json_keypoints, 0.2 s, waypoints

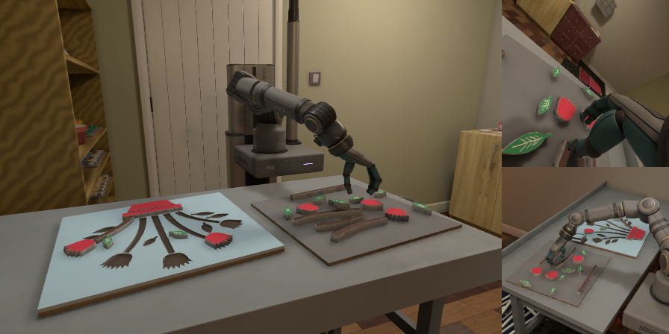R 572 44 70, 9 -2 -100, 37 93 2, 38, tips 12 14 104, 18 64 106, 3 65 105. Base. Camera 1215 -472 329, -92 31 -24, 33 95 -2
{"arm": {"points": [560.9, 45.8, 189.0, 561.3, 16.9, 69.0, 582.4, 70.4, 70.0], "thumb": [12.5, 14.4, 104.4], "index": [17.7, 64.4, 105.6], "middle": [3.2, 64.7, 105.3]}, "base": [0.0, 0.0, 0.000]}

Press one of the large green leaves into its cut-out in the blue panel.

{"arm": {"points": [585.4, 114.1, 186.3, 592.6, 89.6, 65.6, 605.1, 145.8, 68.7], "thumb": [12.6, 14.4, 104.4], "index": [17.6, 64.4, 105.6], "middle": [3.2, 64.8, 105.3]}}
